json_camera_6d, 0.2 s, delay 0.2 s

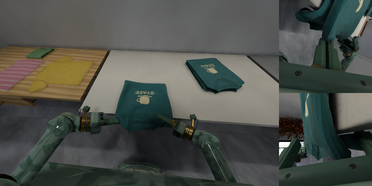R 123 142 510, -78 -32 54, 38 45 81, 103. L -120 145 472, 82 12 56, 50 -62 -60, 3. Base. Camera 488, 0 -62 -78
{"right": {"position": [0.123, 0.142, 0.510], "rotation": [0.498, -0.837, 0.226, 0.382, 0.446, 0.810], "gripper": 0.103}, "left": {"position": [-0.120, 0.145, 0.472], "rotation": [-0.279, -0.773, 0.570, 0.502, -0.624, -0.599], "gripper": 0.003}, "base": [0.000, 0.000, 0.000]}

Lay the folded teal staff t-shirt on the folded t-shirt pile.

{"right": {"position": [0.110, 0.156, 0.492], "rotation": [0.533, -0.787, 0.310, 0.341, 0.535, 0.773], "gripper": 0.101}, "left": {"position": [-0.120, 0.145, 0.472], "rotation": [-0.278, -0.774, 0.569, 0.502, -0.622, -0.601], "gripper": 0.000}, "base": [0.000, 0.000, 0.000]}
